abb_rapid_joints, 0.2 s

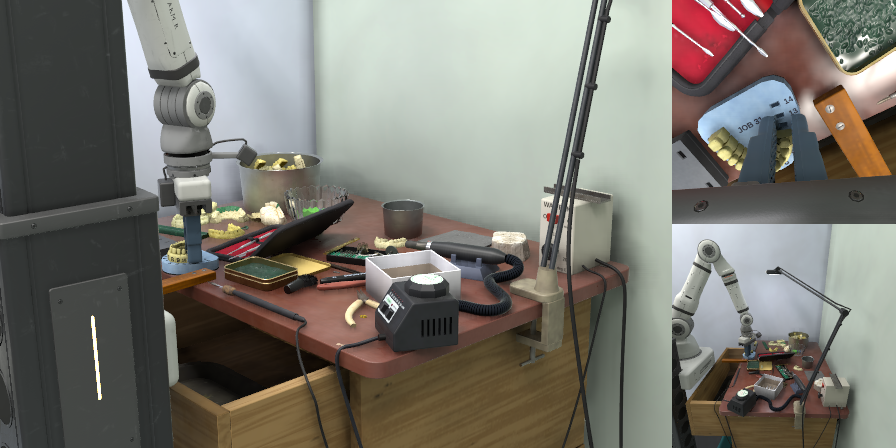R joints 68 21 140 1 19 -140, 186 -314 30, 1 0 -100, -94 34 -1, 12. Torso joints 421. Base. Camera -1098 339 469, 78 -56 -27, -58 -81 -2
MoveAbsJ [68.5,21.2,139.5,1.1,19.0,-139.7], vmax, fine, tool0;
g_MoveTo 11.7;
Set_torso [420.7];
Set_base [0.0,0.0,0.0];

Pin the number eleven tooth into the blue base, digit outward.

MoveAbsJ [68.4,21.3,139.6,1.0,18.9,-139.7], vmax, fine, tool0;
g_MoveTo 26.7;
Set_base [0.1,0.0,0.0];
